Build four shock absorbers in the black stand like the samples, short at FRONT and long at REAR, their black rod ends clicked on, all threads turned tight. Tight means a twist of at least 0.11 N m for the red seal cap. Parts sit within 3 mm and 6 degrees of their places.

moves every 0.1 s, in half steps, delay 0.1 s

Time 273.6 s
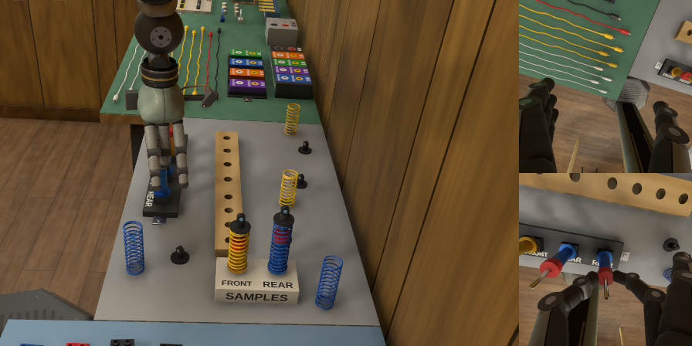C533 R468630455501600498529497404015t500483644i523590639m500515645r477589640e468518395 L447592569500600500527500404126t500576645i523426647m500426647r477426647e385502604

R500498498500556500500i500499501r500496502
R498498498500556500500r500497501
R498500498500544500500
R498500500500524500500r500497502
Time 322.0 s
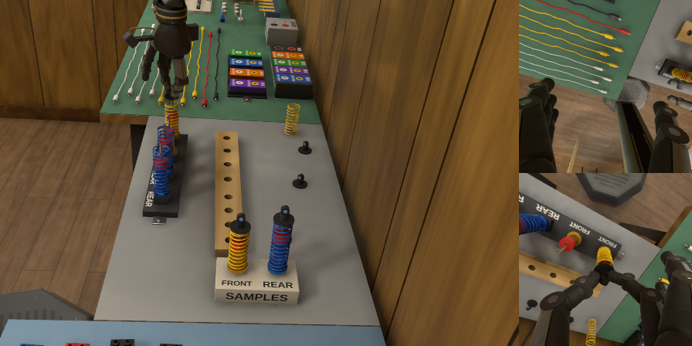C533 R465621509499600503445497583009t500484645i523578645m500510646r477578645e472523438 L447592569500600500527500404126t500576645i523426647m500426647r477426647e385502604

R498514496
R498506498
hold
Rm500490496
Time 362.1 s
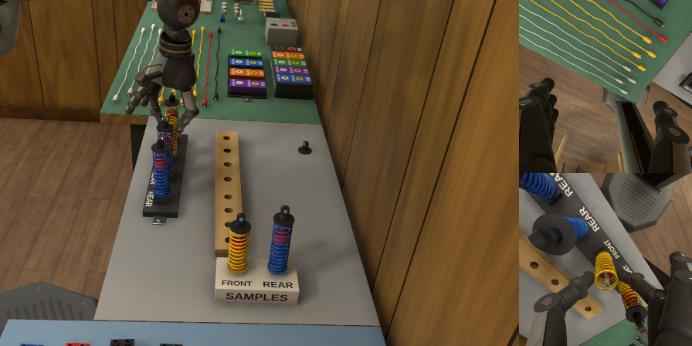C533 R467631491493600501414494551029t500476645i523587641m500523647r477587640e494528428 L433592592500600500547500411126t500576645i523426647m500426647r477426647e365502614

R500462498t500492500i500508495m500508500r500508495e494474492
R508442502500502500500i500511492m500506500r500512493e491464482
R524432507500506500500i500511492r500511492e487458483
R561444517502510500500i500505496r500508494
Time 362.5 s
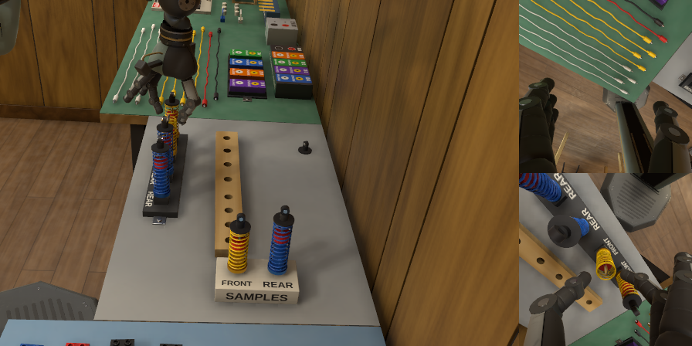C533 R468621492493600501415494552042t500470645i523595635m500529647r477596635e492520426 L433592592500600500547500411126t500576645i523426647m500426647r477426647e365502614

R593466528502516498500i500507494r500505496
R610486533502520498500i500504497
R614498535502522498500i500504496e505506520
R612510533504524496500e505510530
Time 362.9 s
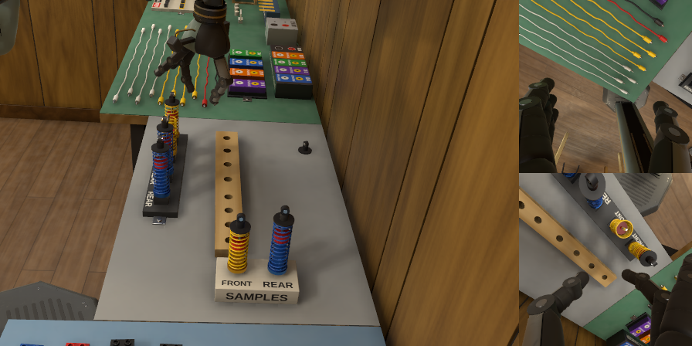C533 R485615497494600503421493561044t500468645i523600632m500530647r477602630e491519425 L433592592500600500547500411126t500576645i523426647m500426647r477426647e365502614

R612516533504526494500e508516536
R608524531504526494500e508522546
R608530533504526496500
R606540531504526496500
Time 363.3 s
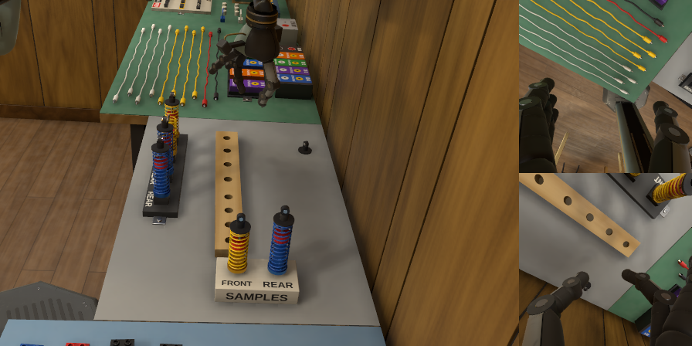C533 R513619505497600506435493576044t500468645i523602629m500530647r477602630e493524435 L433592592500600500547500411126t500576645i523426647m500426647r477426647e365502614

R602550531502524494500
R587558526502520494500
R569560521502516496500
R547560516502514496500
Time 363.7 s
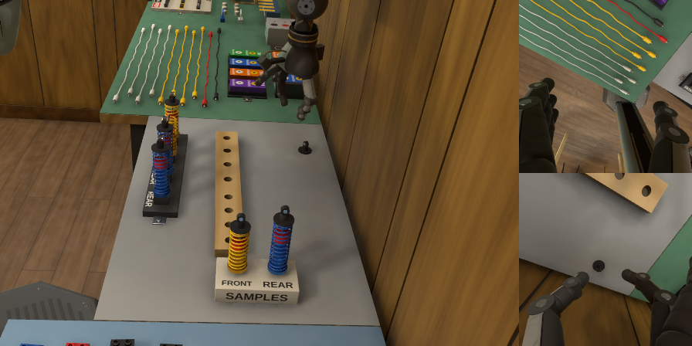C533 R534630512501600508448494585044t500468645i523602629m500530647r477602630e494534449 L434592592500600500547500411126t500576645i523426647m500426647r477426647e365502614

R528554509502510496500
R512542503
R504530500502502498500
R498516500
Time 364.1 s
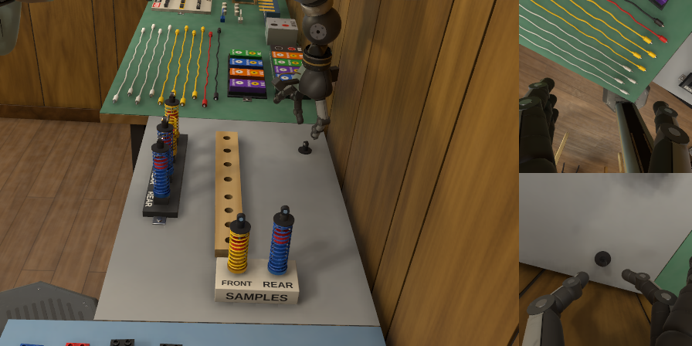C533 R540641514503600509454494588044t500468645i523602629m500530647r477602630e494541453 L433592592500600500547500411126t500576645i523426647m500426647r477426647e365502614

hold
hold
hold
hold
R500510496t500503500m500497500
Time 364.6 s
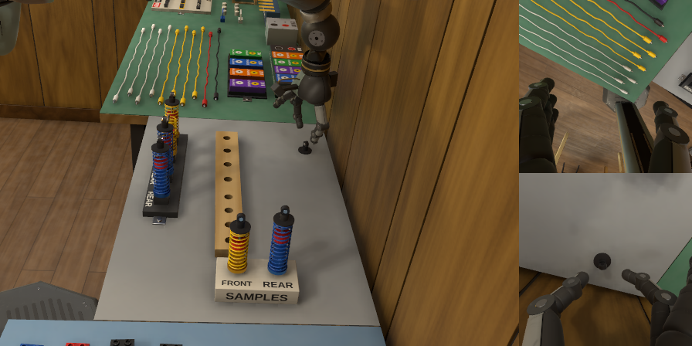C533 R540642514503600509454493588044t500468645i523602629m500530647r477602630e494542453 L433592592500600500547500411126t500576645i523426647m500426647r477426647e365502614

R500524496t500506500m500494500e497512516
R500534498e497520520 Le506500500
R500532500t500506500m500494500
R498528496t500506500m500494500
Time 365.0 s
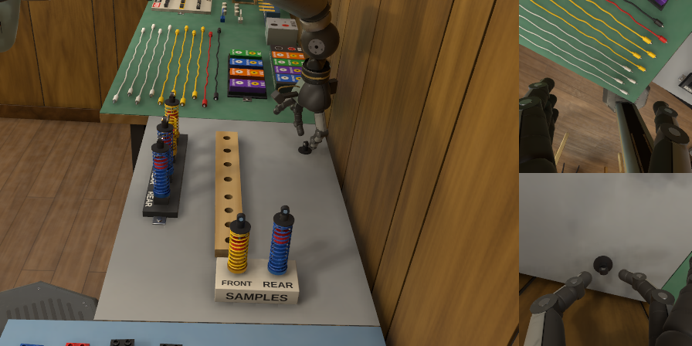C533 R540649514503600509454494588033t500473645i523602629m500524647r477602630e494545455 L433593592500600500547500411126t500576645i523426647m500426647r477426647e365502614

R500512498t500506500m500494500
R496510496t500506500m500494500
R498504498t500506500m500494500
Rt500506500m500494500
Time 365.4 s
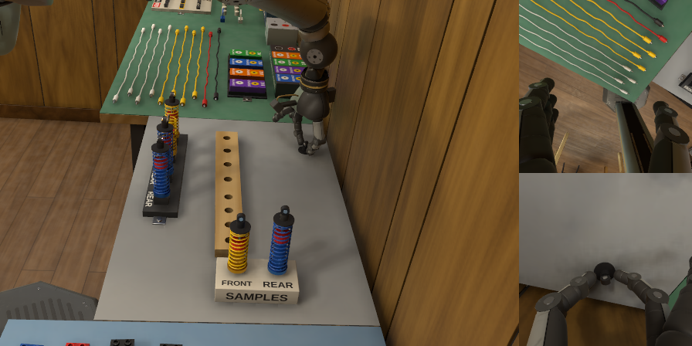C533 R541651514503600509454493589020t500480645i523602629m500517647r477602630e494547456 L433592592500600500547500411126t500576645i523426647m500426647r477426647e365502614

Rt500506500m500494500
Rt500506500m500494500
Rt500506500m500494500
Rt500502499m500497499
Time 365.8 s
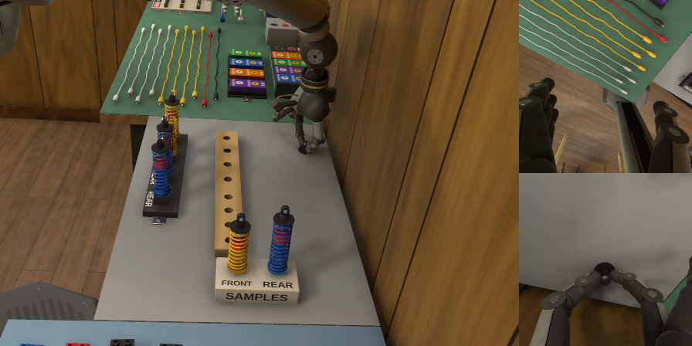C533 R541651514503600509454493588011t500485646i523602629m500513648r477602630e494547456 L433592592500600500547500411126t500576645i523426647m500426647r477426647e365502614

R498498498t500504498i500498502m500492497r500499501
R496486498500502500500t500507496i500495504m500488494r500495504
R494468496t500507497i500494505m500489495r500493506
R486446493500504500500t500508497i500494505m500489495r500493505
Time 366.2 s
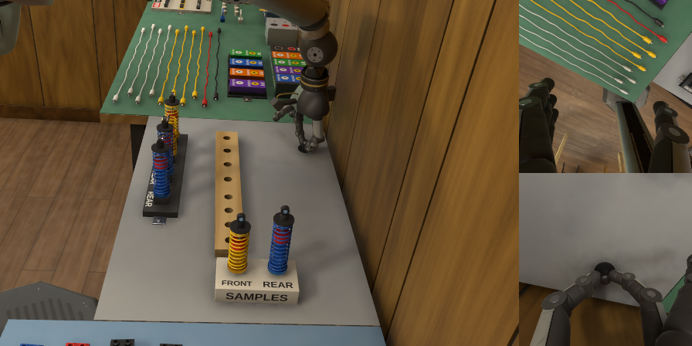C533 R540648514503600509455493589009t500485645i523598632m500511647r477598633e494545454 L434592592500600500547500411126t500576645i523426647m500426647r477426647e365502614

R473432489500508500500i500494505m500490496r500494505
R453426482500512500500i500493505r500494505
R433426475500516500500i500493504r500493504e503452442
R413430470500518500500i500493504r500495504e499450438
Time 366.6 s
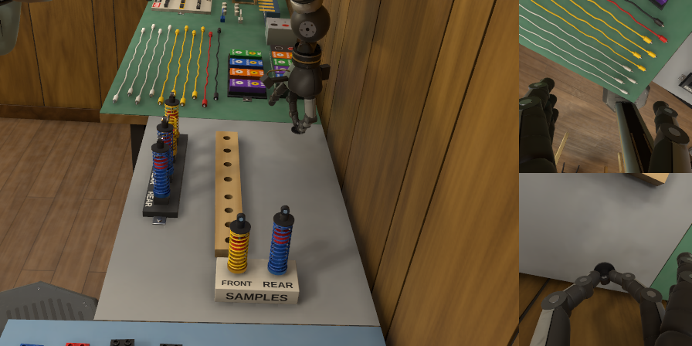C533 R531633511504600509462493592009t500485645i523591638m500511647r477591639e495535443 L433592592500600500547500411126t500576645i523426647m500426647r477426647e365502614

R402438466500520500500i500493504r500496503
R396448465498524502500i500493504r500494503
R392454465498524502500i500493504r500497501
R390462465500524502500i500493503r500499500e492474460
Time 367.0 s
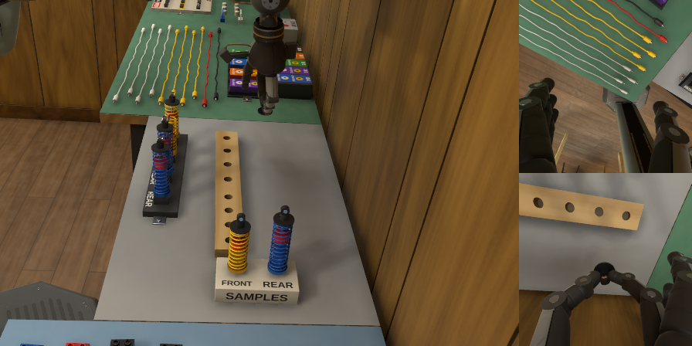C533 R512623505506600508476494597009t500485645i523584642m500511647r477585642e494529432 L433592592500600500547500411126t500576645i523426647m500426647r477426647e365502614

R388468463500522502500i500495503r500497501e489462470
R392476463498520502500r500495503e489466482
R394482465498518502500
R407488470500516502500r500496502
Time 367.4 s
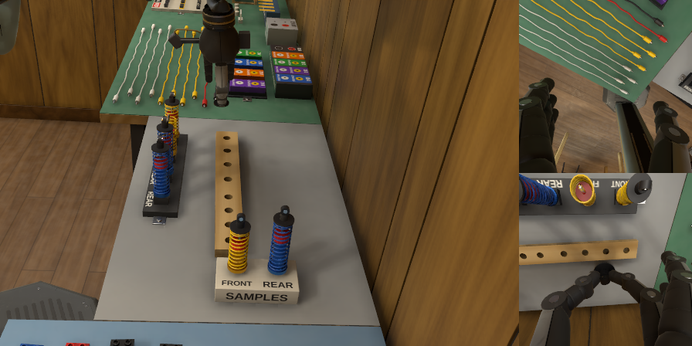C533 R486616496507599507493494600009t500485645i523578645m500511647r477581644e492521423 L433592592500600500547500411126t500576645i523426647m500426647r477426647e365502614

R421496474500512502500e494482502
R435502477500510502500e492474508
R447506482e496484510
R465510490500504502500e500498510
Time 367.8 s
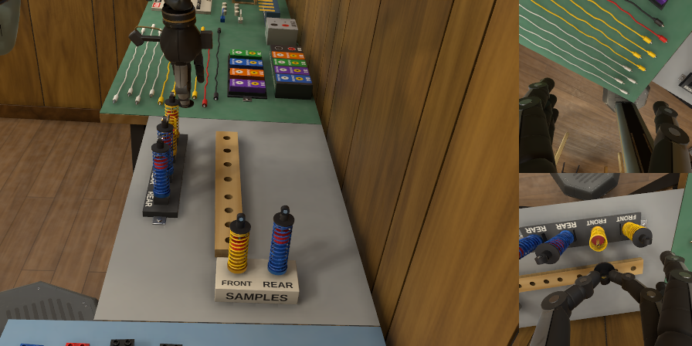C533 R472616492508599507501493600009t500485645i523578645m500511647r477579645e491517424 L433592592500600500547500411126t500576645i523426647m500426647r477426647e365502614

R482514493
R492510494
hold
hold
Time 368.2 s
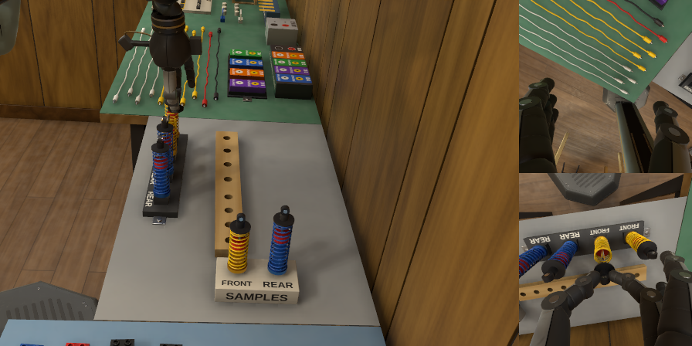C533 R469619491507600506502493600009t500485645i523578645m500511647r477579645e491518425 L434592592500600500547500411126t500576645i523426647m500426647r477426647e365502614

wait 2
R498498500
hold
R498498500
hold
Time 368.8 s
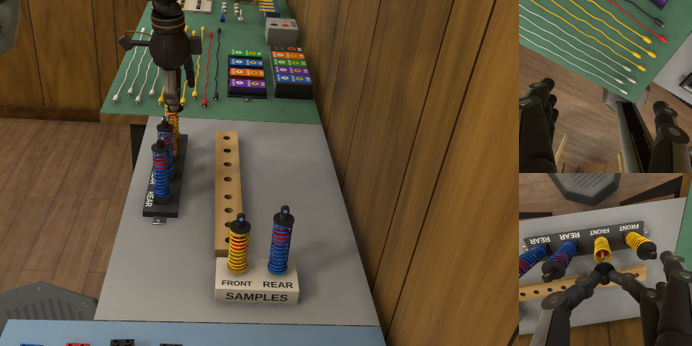C533 R469619491507600506502493600009t500485645i523578645m500511647r477579645e491518425 L433592592500600500547500411126t500576645i523426647m500426647r477426647e365502614

hold
hold
R494502498498504500500
R488504499496508502500
R486504501496510504500
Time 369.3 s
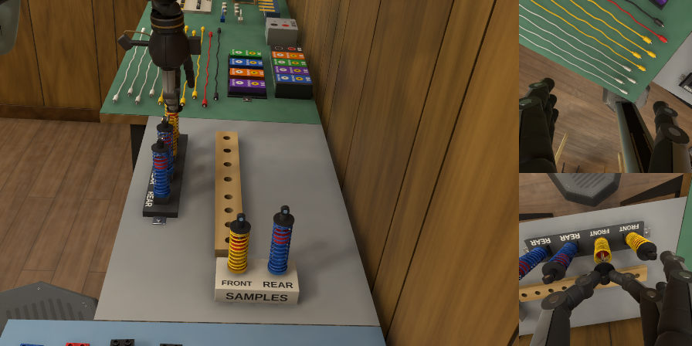C533 R468619491506600505505495600009t500485645i523578645m500511647r477579645e491518427 L433592592500600500547500411126t500576645i523426647m500426647r477426647e365502614

R486506499498510504500
R488506499498506502500
R492506498498504502500
R496506498
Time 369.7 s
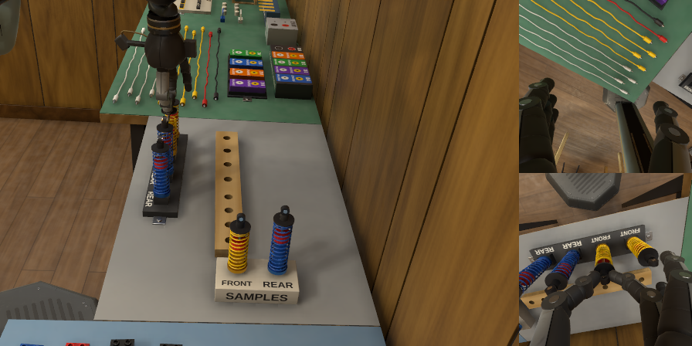C533 R466620492505600503510497599009t500485645i523578645m500511647r477579645e492519429 L433592592500600500547500411126t500576645i523426647m500426647r477426647e365502614

R498506498
R498506498
R498506498
R498506498t500509497m500491497r500499500
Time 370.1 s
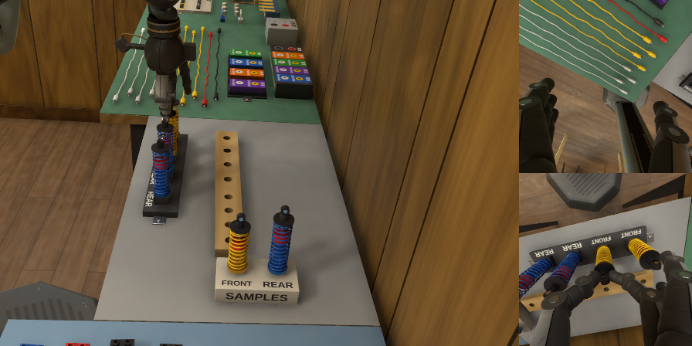C533 R466622492504600503511497599009t500485645i523578645m500511647r477579645e492520430 L433592592500600500547500411126t500576645i523426647m500426647r477426647e365502614

R498504498
hold
hold
hold
R500502498
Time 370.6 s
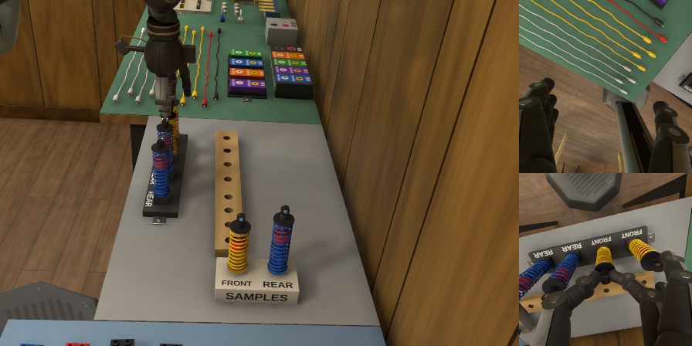C533 R466623491504600503511497599009t500485645i523578645m500512647r477577645e492520430 L433592592500600500547500411126t500576645i523426647m500426647r477426647e365502614

R500506496
R498510496
R498512496
R498516496
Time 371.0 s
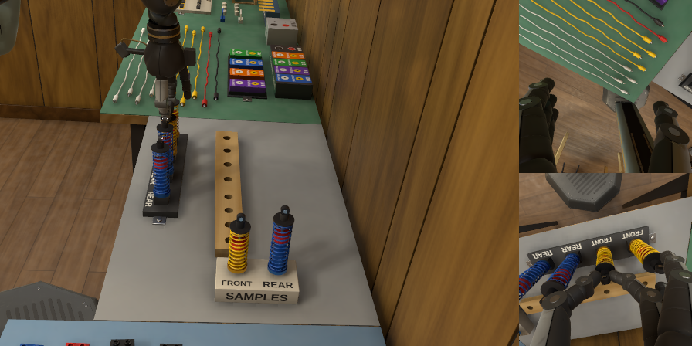C533 R466624491504600503511497599009t500485645i523578645m500512647r477577645e492521430 L433592592500600500547500411126t500576645i523426647m500426647r477426647e365502614

R498520494
R498524492t500508497m500489496
R498526492
hold
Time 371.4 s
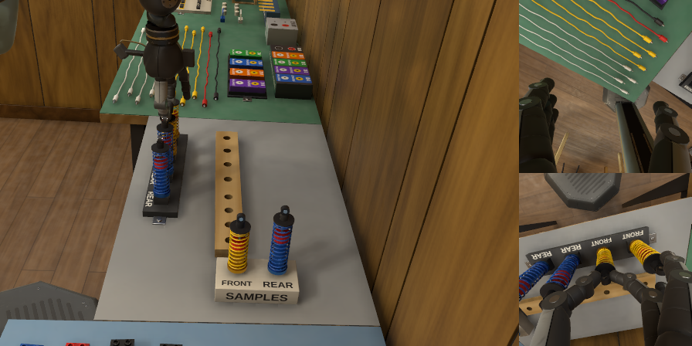C533 R465625491505600503511496599009t500486645i523578645m500512646r477577645e493522430 L433592592500600500547500411126t500576645i523426647m500426647r477426647e366502614

R500528494
R500528494
R498526494
R500518496
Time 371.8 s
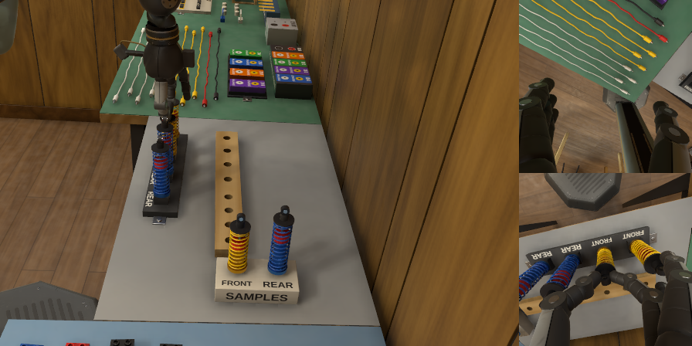C533 R466625491505600503511496599009t500486644i523578645m500512645r477577645e493522430 L433592592500600500547500411126t500576645i523426647m500426647r477426647e366502614

R500510496
R500498498500500500500
R500486500
R500474500e494478496
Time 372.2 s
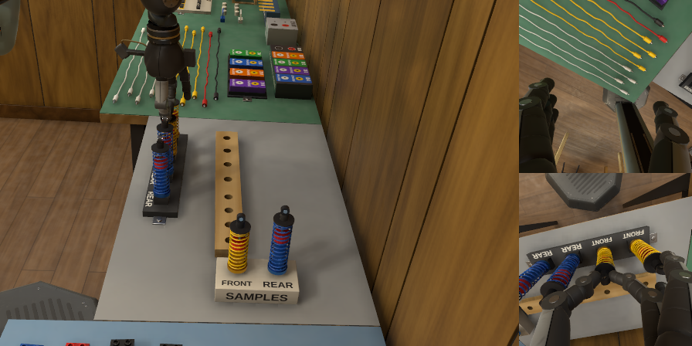C533 R466624491504600503511497599008t500485645i523578645m500511646r477577645e493522430 L434592592500600500547500411126t500576645i523426647m500426647r477426647e366502614

R500462498
R498458496
R500460498
R502468498
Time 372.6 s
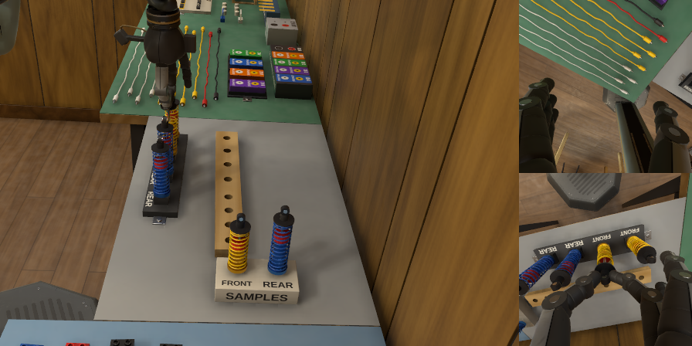C533 R466617491505600503511497599008t500485645i523578645m500512646r477577645e491517428 L433592592500600500547500411126t500576645i523426647m500426647r477426647e365502614

R500478498
R500486498
hold
hold
